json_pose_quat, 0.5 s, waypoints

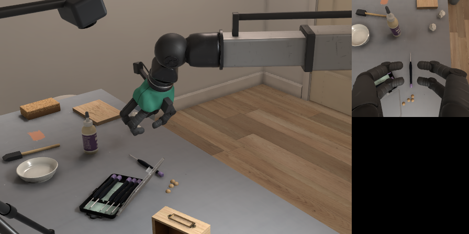R 931 27 118, 38 -32 -87, -65 -76 0, 26, tips 18 -21 131, 18 21 130, -18 21 130, -18 -21 131. Camera 656 1079 640, 16 -89 -42, -99 -17 -3
{"arm": {"position": [0.931, 0.027, 0.118], "rotation": [0.087, 0.907, -0.334, 0.240], "gripper": 0.026, "thumb": [0.018, -0.021, 0.131], "index": [0.018, 0.021, 0.130], "middle": [-0.018, 0.021, 0.130], "ring": [-0.018, -0.021, 0.131]}}

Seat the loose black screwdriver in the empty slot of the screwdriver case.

{"arm": {"position": [0.932, 0.027, 0.060], "rotation": [0.088, 0.907, -0.334, 0.241], "ring": [-0.018, -0.021, 0.130]}}
